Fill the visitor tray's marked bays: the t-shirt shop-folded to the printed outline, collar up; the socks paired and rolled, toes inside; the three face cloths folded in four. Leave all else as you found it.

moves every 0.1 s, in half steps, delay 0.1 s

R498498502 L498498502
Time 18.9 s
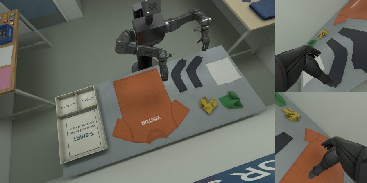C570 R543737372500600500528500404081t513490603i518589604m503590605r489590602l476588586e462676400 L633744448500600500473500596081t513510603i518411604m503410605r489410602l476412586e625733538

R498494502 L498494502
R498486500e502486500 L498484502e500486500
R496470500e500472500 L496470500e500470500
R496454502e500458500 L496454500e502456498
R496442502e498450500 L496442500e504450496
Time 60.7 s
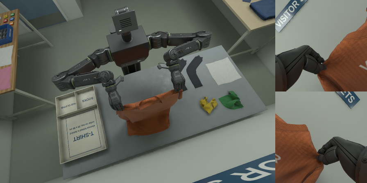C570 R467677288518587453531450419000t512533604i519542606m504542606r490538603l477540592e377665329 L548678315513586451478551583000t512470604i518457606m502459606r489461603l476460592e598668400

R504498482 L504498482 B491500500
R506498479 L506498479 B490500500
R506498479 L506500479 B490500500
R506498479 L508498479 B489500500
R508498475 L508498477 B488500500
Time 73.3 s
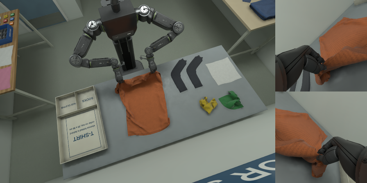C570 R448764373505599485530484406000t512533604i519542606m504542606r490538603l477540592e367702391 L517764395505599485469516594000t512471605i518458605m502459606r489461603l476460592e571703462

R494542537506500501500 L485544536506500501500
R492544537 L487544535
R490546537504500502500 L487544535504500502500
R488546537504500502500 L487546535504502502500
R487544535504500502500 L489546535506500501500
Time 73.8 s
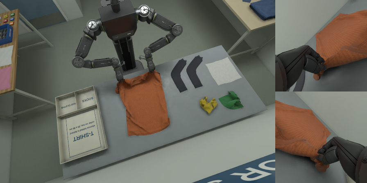C570 R447774381504599488530488405000t512533604i519542606m504542606r490538603l477540592e368707392 L515774402504599488469512594000t512471605i518458605m503459606r489461603l476460592e570708463

R489544533504500502500e503522508 L489544533e492522501
R489544531504500502500e505520506 L491542531504500502500e492518501
R487542527504500502500e503518506 L491540531e494516503
R480540522e491516511 L499538528
R470536517e481512516 L505536530502500500500
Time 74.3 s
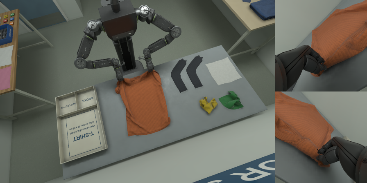C570 R444784387502600491530491405000t512533604i519542606m504542606r490538603l477540592e368713393 L513784409503600491470509595000t512471605i518458605m503459606r489461603l476460592e569713464

R461532512e474506519 L513534527
R458528506e470498517 L514528525
R460522504 L514522521
R468516501 L514516517
R480510502
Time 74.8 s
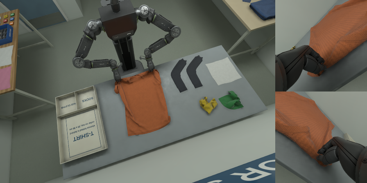C570 R436790389502600492530491405000t512533604i519542606m504542606r490538603l477540592e363714397 L515790414503600492469509595000t512471605i518458605m503459606r489461603l476460592e569715467

R490504501 L505504506
hold
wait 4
R500498500
hold
R500500500
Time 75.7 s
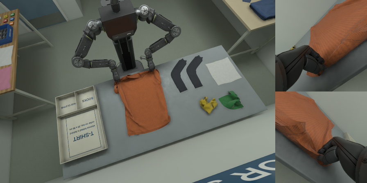C570 R435791389502600492530491405000t512533604i519542606m504542606r490538603l477540592e361714398 L516791415503600492469509595000t512471605i518458605m503459606r489461603l476460592e569715469

hold
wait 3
R500498502496500498500 L500500500496500498500
R500500500489500495500 L500500500490500497500
R500500498483500494500 L500502498482500496500
R500502498477500492500 L500502498477500494500
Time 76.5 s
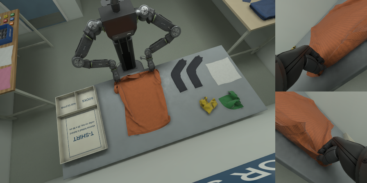C570 R435791388503599490530490405000t512533604i519542606m504542606r490538603l477540592e361714399 L516791415503599490470510595000t512471605i518458605m503459606r489461603l476460592e569716469

R502502498475500492500e494532521 L502502498475500492500
R502504496473500493500e491538529 L502502496475500490500
R500504496477500494500 L502504498477500492500e490528517
R500502498481500494500e492524523 L500502498481500494500
L500502500488500497500
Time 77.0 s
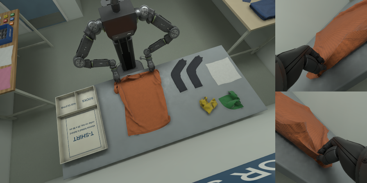C570 R435792387509596472529471409000t512533604i519542606m504542606r490538603l477540592e360721403 L517792413509596472471529591000t512471605i518458605m502459606r489461603l476460592e568720471

hold
hold
hold
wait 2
L502500502
hold
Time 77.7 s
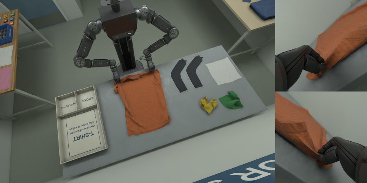C570 R435792386510594468529466410000t512533604i519542606m504542606r490538603l477540592e360722405 L517792413510594467471534589000t512471605i518458605m502459606r489461603l476460592e567722473

R500500500498500500500
hold
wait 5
Rt507537476i496476487m501487492r500501500l499501500 L500500500t507459474i496524486m502512492r500500499l500499500
Rt504522489i498491495m500499497r499510501l498508501 Lt504474488i499509495m501500497r499493500l498492501
Rt501494499i500513501m500515500r499518501l497519501 Lt501501499i500488501m500486500r499480501l498479501
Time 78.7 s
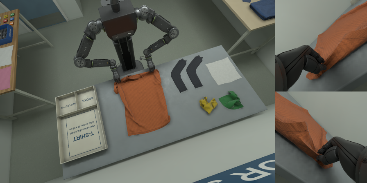C570 R436792386510594467529466411000t512533604i519542606m503542606r490539603l477540592e360723405 L517792413510594467471534589000t512471605i518458605m503459606r489461603l476460592e567722473

Rt501480501i500522500m500522500r499524500l500524500 L500500502t500516500i500476501m500477500r499475500l501474500
Rt501475501i499522499m501521499r500516499 Lt499521500i499478499m501479499r500481499
Rt500479501i499516498r501508499 Li498484498m501486499r501490499l503492499
Rt500492500i499506499m500505499r501505499l502505499 Lt500508500i499495499m500495500r501496499l501497499
Rt500499500i500501500 Lt500501500
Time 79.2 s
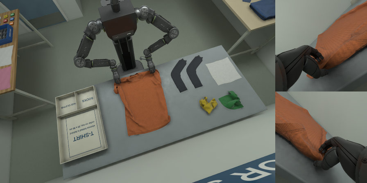C570 R436792386510594467529466411039t513513604i518565605m504565605r489562602l476565592e360723405 L517792412510594467471534589038t512486604i518435605m504435605r488436602l477434592e567722473

Rt500502500r500503500 Lm500501500
Ri500499500l500501500 Li500501500m500501500
Ri500499500
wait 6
R502498496506500501500 L501498494506500501500
R503496488512500503500 L503498488512500503500
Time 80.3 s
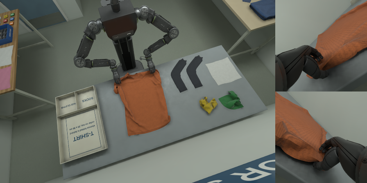C570 R436792386510594467529466411041t513513604i518566605m503566605r489566602l477568592e360723405 L517792412510594467471534589040t512487604i517434605m503434605r489434602l477433592e567722473

R508496479521500506500 L502496478521500506500
R512496475525500508500 L501494472525500508500
R518496476531500511500 L499494470531500509500
R522494480535500511500 L495494470533500511500
R525494486537500512500 L489494475535500513500
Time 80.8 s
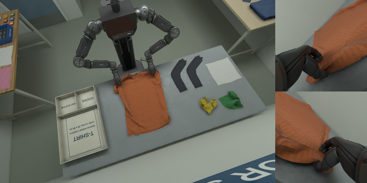C570 R437792382506598482530481406041t513513604i518566605m503566605r489566602l477568592e361719402 L517792408506598482470519593040t512487604i517434605m503434605r489434602l477433592e568718469

R525496491537500512500 L484496481537500512500
R530498501537500512500e539480464 L476498484537500512500
R535500509537500510500e545484465 L469500487537500512500
R533500513533500509500e543486470 L465500491533500511500
R528500515527500509500e536492478 L466500497529500509500
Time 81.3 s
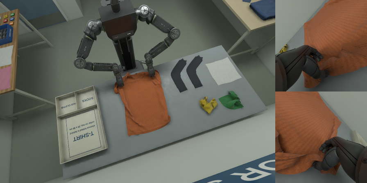C570 R443792382497599510530511405041t513513604i518566605m503566605r489566602l477568592e368715395 L513792404497599510469490595040t512487604i517434605m503434605r489434602l477433592e566715460

R515500531519500506500 L467500513
R504498546 L471500531
R496498559 L471498551
R490498563 L472498561e501510510
R486500566 L474498563
